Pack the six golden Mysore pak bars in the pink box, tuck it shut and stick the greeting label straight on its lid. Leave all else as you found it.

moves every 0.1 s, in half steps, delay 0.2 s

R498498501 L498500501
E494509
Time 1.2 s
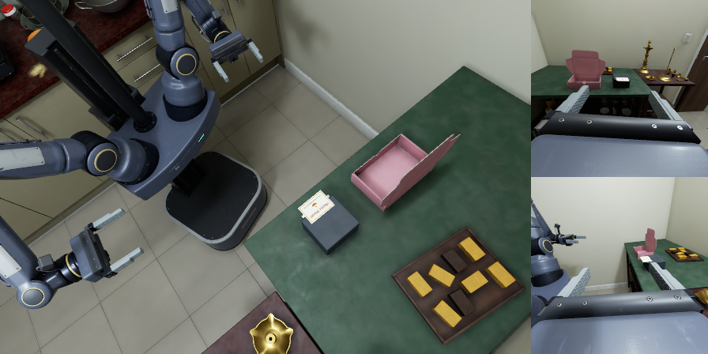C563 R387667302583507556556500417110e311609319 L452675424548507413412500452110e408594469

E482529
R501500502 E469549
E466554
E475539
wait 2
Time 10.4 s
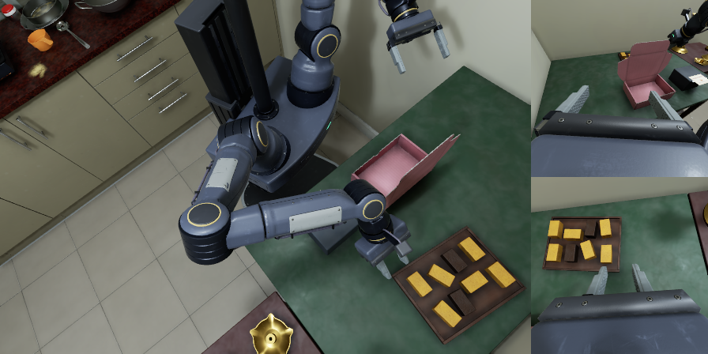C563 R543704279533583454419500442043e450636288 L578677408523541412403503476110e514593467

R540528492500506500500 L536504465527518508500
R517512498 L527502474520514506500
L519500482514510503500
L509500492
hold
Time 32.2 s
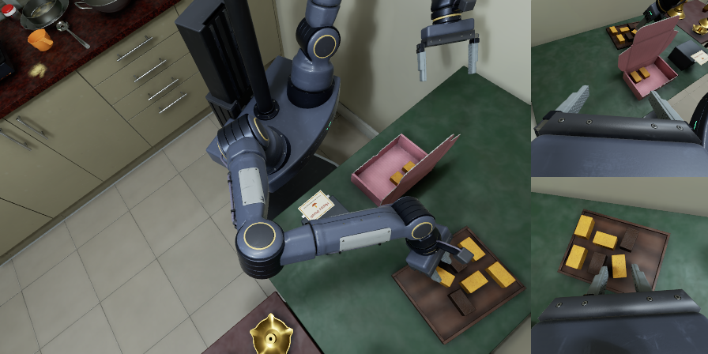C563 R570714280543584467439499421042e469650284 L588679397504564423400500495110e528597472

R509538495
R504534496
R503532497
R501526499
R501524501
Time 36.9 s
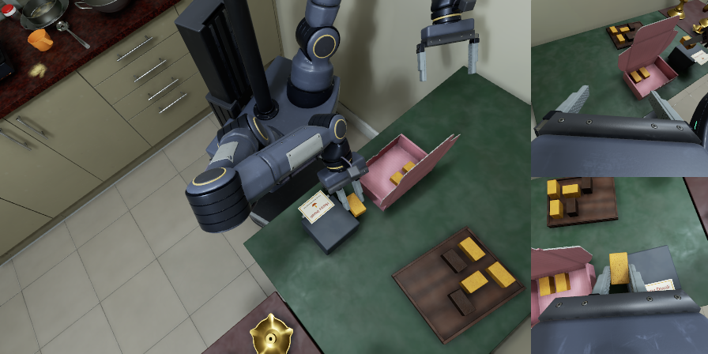C563 R524702324526584452413500451031e456620299 L589679397504564423400500495110e529597472

R590530568501484499500e620546521
R571522554501488499500e589536523
R549516536501492499500e556524518
R524508519500494497500e527514510
hold
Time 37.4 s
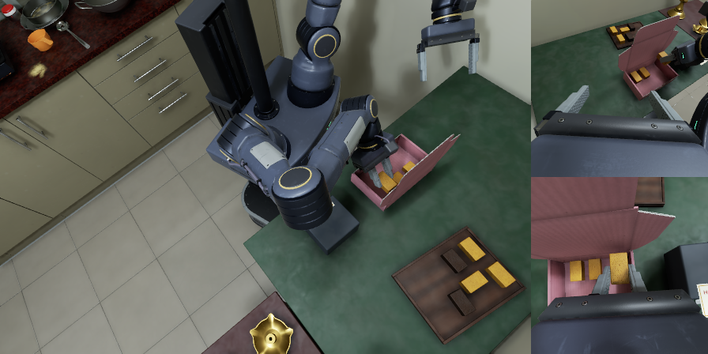C563 R546710340531584456419499441031e491632302 L589679397504564423400500495110e529597472

R497498500
R497498500500500500500
hold
R500500500
R502518496
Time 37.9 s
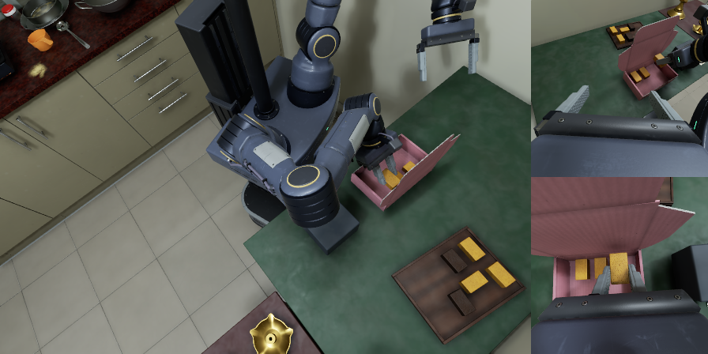C563 R548711342533584456420500440031e494634303 L589679397504564423400500495110e528597472

R503538494
R503550492
R503552492
R503546494e517536492
R502538496
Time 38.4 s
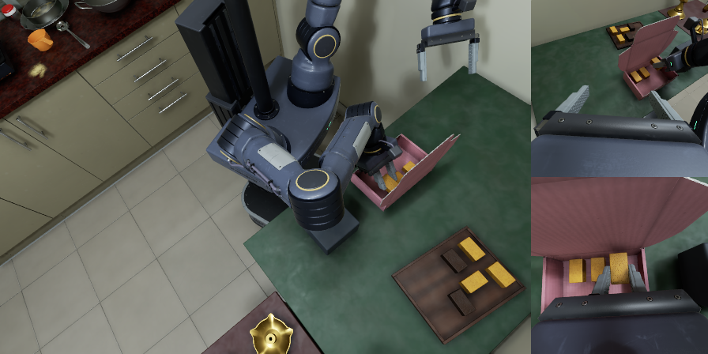C563 R549719340533584456420500440031e497637303 L589679397504564423400500495110e529597472

R500532497
R499526499500500500508
R500516500
hold
hold
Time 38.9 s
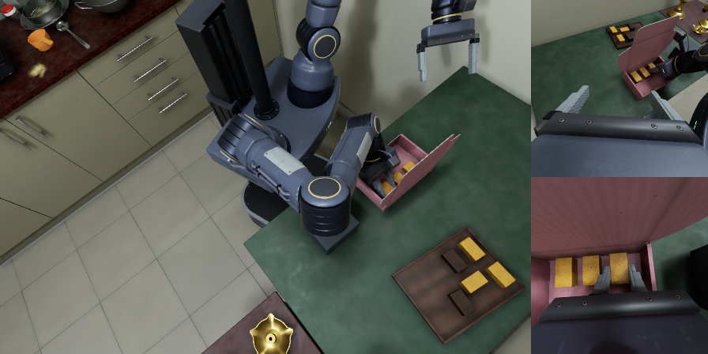C563 R550729340533584456420500440031e501645302 L589679397504564423400500495110e528598472

R497498500
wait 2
R497480500
R496458501
R491436505
R480428505e467454501
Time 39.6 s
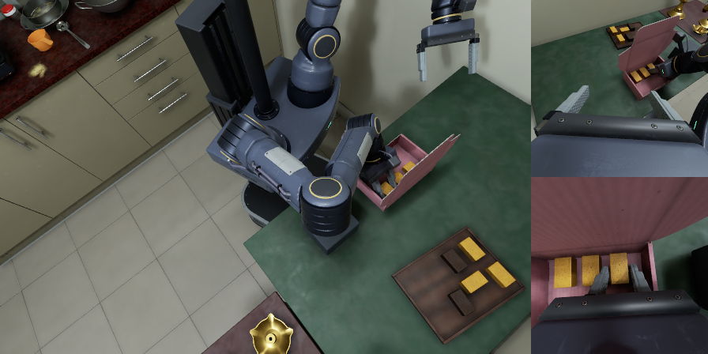C563 R550728340533584456420500440039e501644302 L589679397504564423400500495110e528598472

R457434483500506500500e444454487
R433446453500512500503e413452475
R415456432500518500500e386450473
R411462422500518500504e370452477
R414468416500516500500e357454487
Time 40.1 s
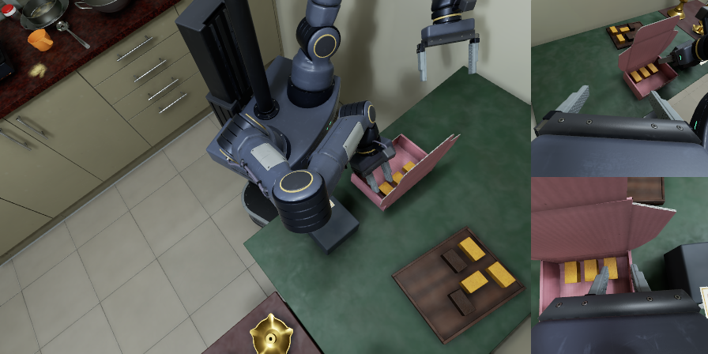C563 R542712336531584455418500443039e488632300 L589679397503564423400500495110e529597472

R423470411e349456504
R453474399500494500500e348468512
R491478392500478500500e372490511
R531488393500462500500e412520492
R560494401500448500500e448544475
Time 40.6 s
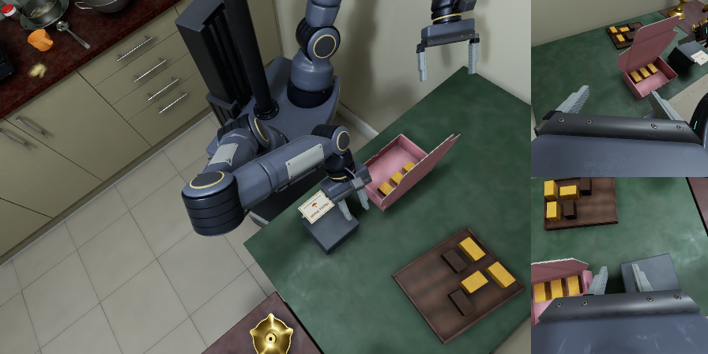C563 R523703313528584453414500450043e450621298 L588679397504564423400500495110e529597472

R577498407499442499500e475562460
R583502410499440499500e497574453
R591506421499438499500e518586447
R599512436499434499500e542598446
R604518458499434499500e563602450
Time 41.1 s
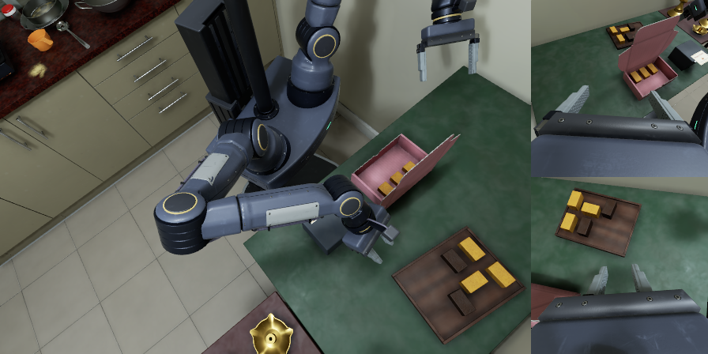C563 R538702288545584469443500418043e437632292 L589679397504564423400500495110e529597472

R611526471500430500500e587608458
R612528484500430500500e607600473
R612532490499430499500e623596487
R602528494497436500500e623576507
R595526495497440500500
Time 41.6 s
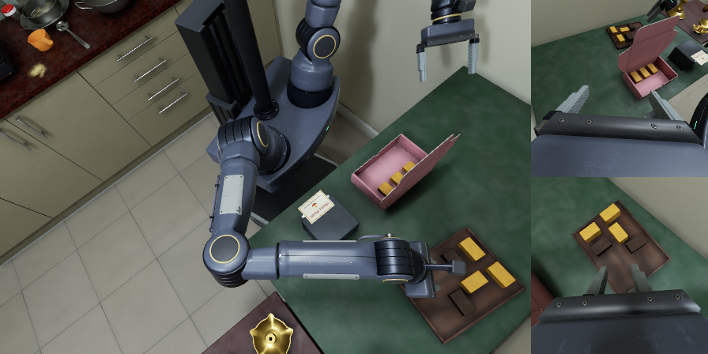C563 R565707275554584501500501400043e455658280 L588679397504564423400500495110e528597472

R576520496500452500500
R557516498500464500500
R533510499499478499500
R513502502
hold
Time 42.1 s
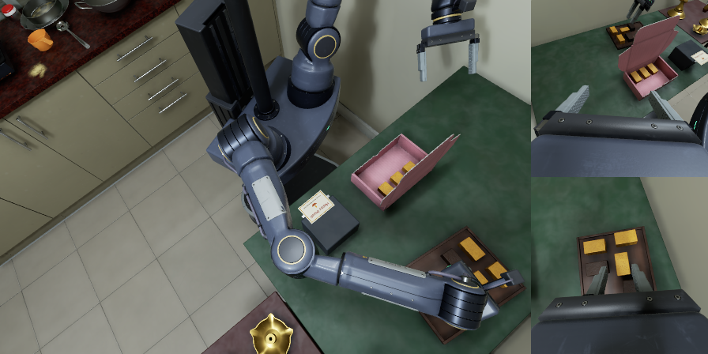C563 R587713273548584526546501411043e486672286 L589679397504564423400500495110e528597472

hold
R503514503
R508530506
R511538509
R508534506
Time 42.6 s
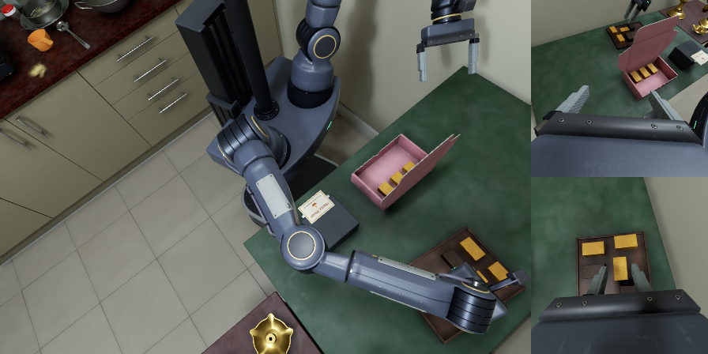C563 R589715273548584527549500413043e489673287 L588679397504564423400500495110e528597472

R504532504
R503528503
R501524501
R499522501
R496512501
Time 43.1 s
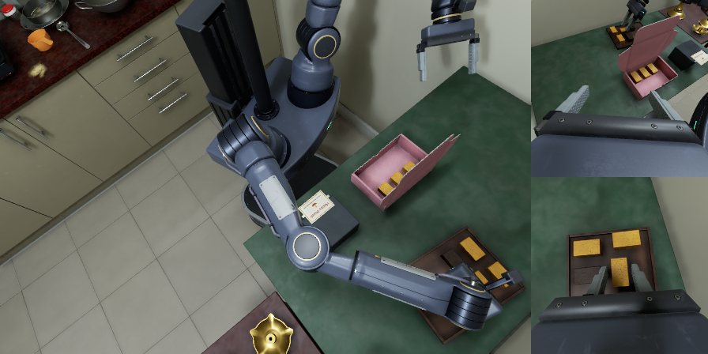C563 R591724274548584527549500413043e491677288 L589679397504564423400500495110e528597472

hold
R499498501
R499498501500500500497
hold
hold
hold
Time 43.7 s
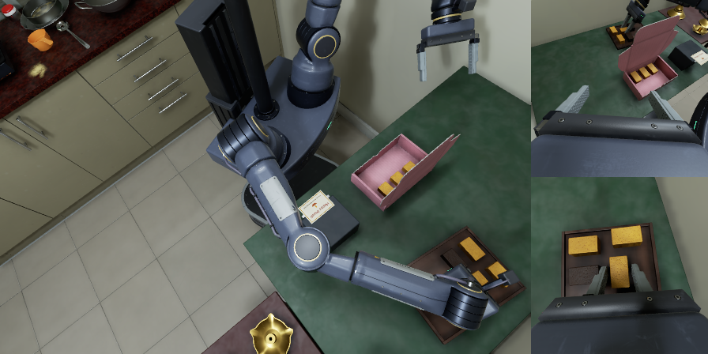C563 R591727274548584527549500413043e491679288 L589679397504564423400500495110e528597472

R499498501500500500497
hold
R499498501500500500497
hold
R499498501500500500497
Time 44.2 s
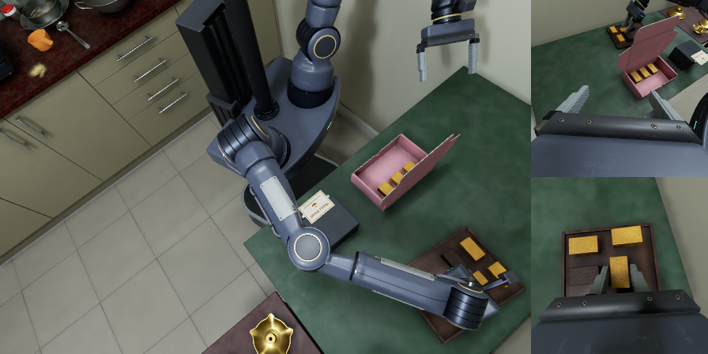C563 R592727274547584527549500413034e491679289 L589679397504564423400500495110e528597472

hold
R499498501500500500497
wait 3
R499476501
R497454500
R491432503500504500500
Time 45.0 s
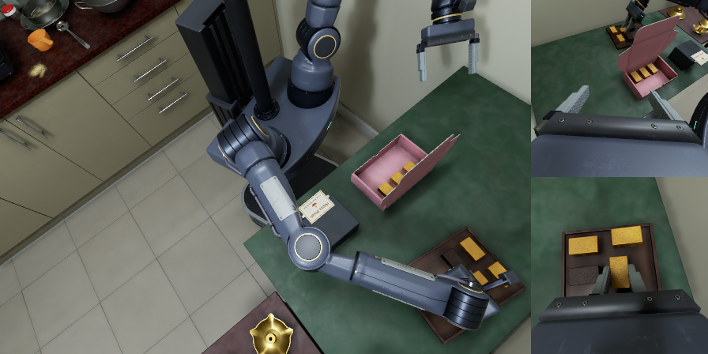C563 R592727274547584527549500413031e491679289 L589679397504564423400500495110e528597472

R482428504500510500500
R456438503499524499500
R432458504500538500500
R411470508500550500500
R396470513500558500500
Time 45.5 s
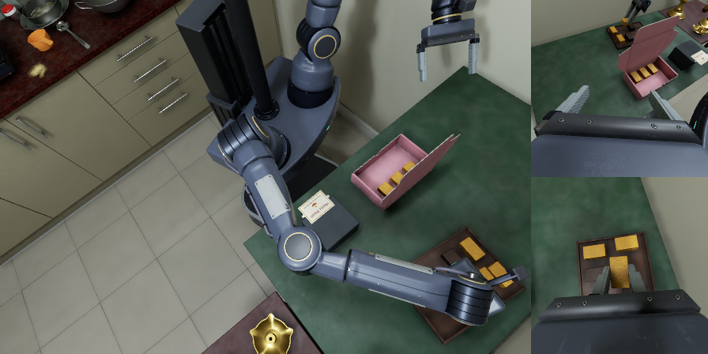C563 R588713275550584522542500409031e484671285 L589679397504564423400500495110e528597472

R385472516501564499500e370424494
R382474516503566500500e382414513
R383476523503568500500e402402530
R385478536501568501500e420396543
R391482554500566500500e441396554
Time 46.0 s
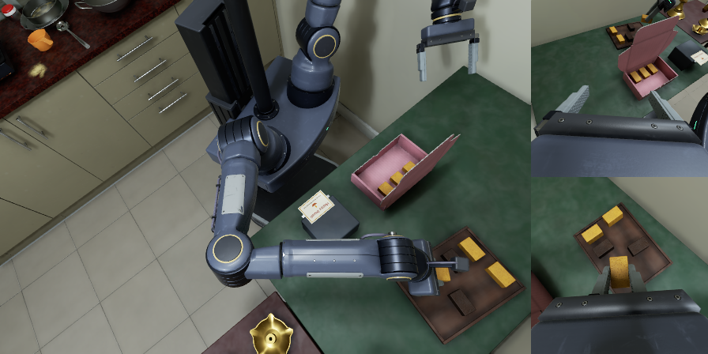C563 R561705277555584494490499401031e451653282 L588679397504564423400500495110e529597472

R404488570500564500500e469404557
R413494583501562501500e492416555
R417496590501560501500e510430548
R426498596500556500500e530444537
R440502602500550500500e556460524
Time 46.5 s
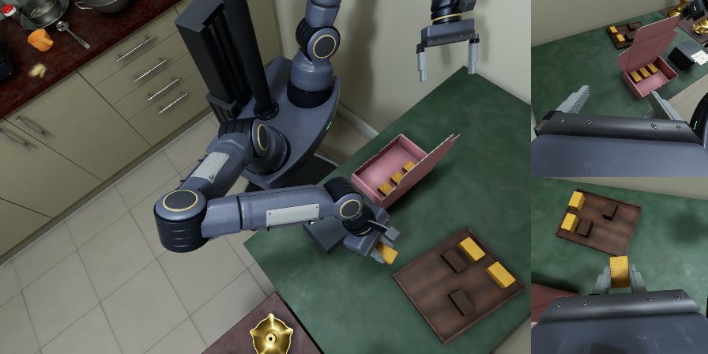C563 R534702291542584465436500423031e437627295 L588679397504564423400500495110e529598472

R468504608501540501500e592482506
R505508615501526501500e630508492
R540512611e654526491
R563514606501496501500e657534505
R574514601501490501500e648536522
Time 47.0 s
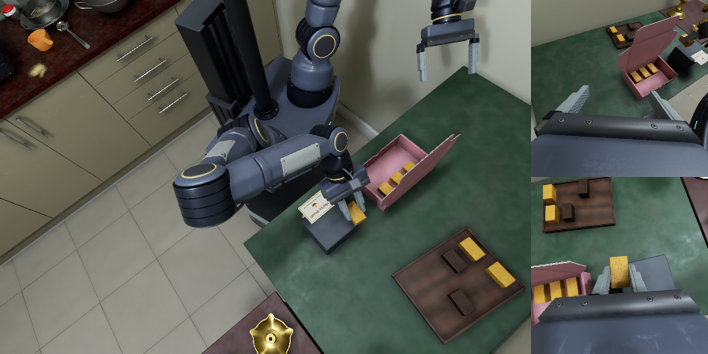C563 R523703318526584452412500453031e455619300 L588679397504564423400500495110e529597472

R577514601500488500500e642538536
R576514596500488500500e625536547
R576514596500488500500e612534556
R576514596501488499500e600534564
R574514592501488499500e589534567
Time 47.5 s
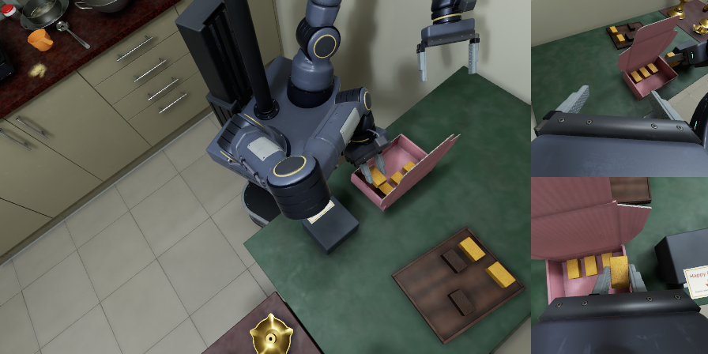C563 R541707344528584453415499448031e493628307 L589679397504564423400500495110e529597472

R562512579501490499500e569528561
R545508559500492500500e548520548
R526502536
R512500516
hold
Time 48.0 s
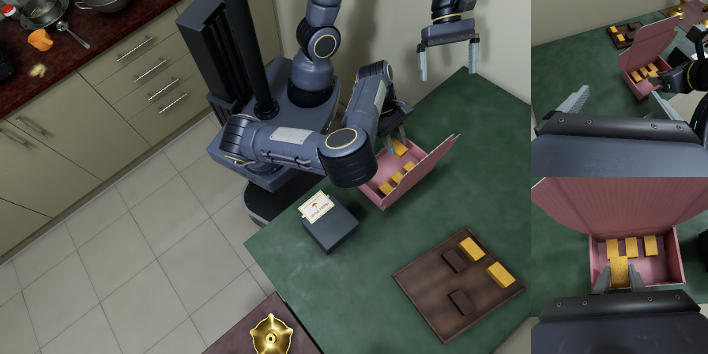C563 R559711366532584456420499440031e514635323 L589679397504564423400500495110e529597472

hold
hold
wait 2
R496498498
hold
hold
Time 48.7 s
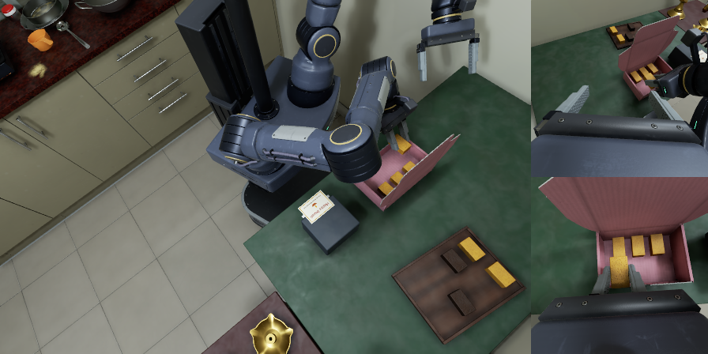C563 R561711368532584456420499440031e515636324 L589679397504564423400500495110e529597472

hold
R500520494
R503542492
R503554489
R503554492
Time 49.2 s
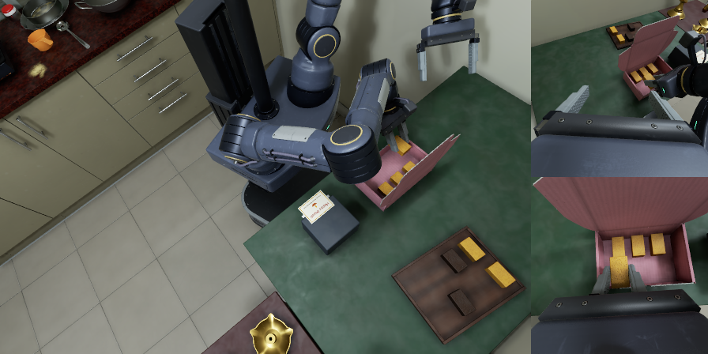C563 R561714367532584456420499440031e516636324 L589679397504564423400500495110e529597472

R502546493
R502536496e511528497
R499530496
R499526499501500499508
R497516500
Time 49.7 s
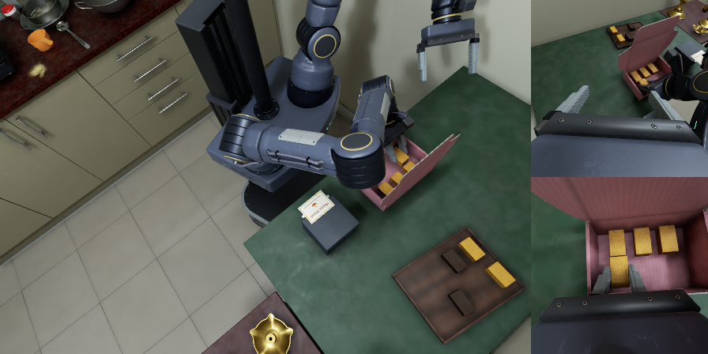C563 R562726365532584456420499440031e519644324 L589679397504564423400500495110e529597472

hold
hold
hold
hold
R497478500
R496456501
